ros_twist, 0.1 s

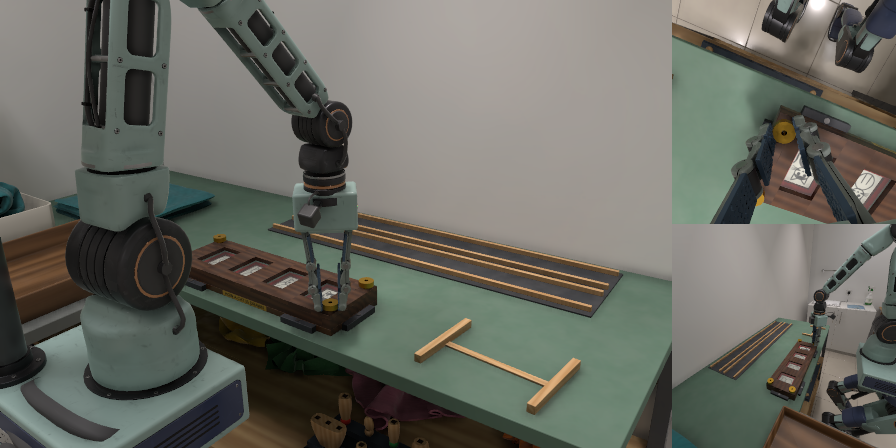R 343 -44 63, 1 0 -100, -61 79 -1, 25. Base. Camera -336 -601 512, 73 58 -35, 61 -79 -3

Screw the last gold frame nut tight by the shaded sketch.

twist: {linear: {x: 0.000, y: 0.000, z: 0.000}, angular: {x: 0.02, y: 0.00, z: -1.91}}
gripper: {position: 0.019}
cmd_vel: {linear: {x: 0.000, y: 0.000}, angular: {z: 0.00}}
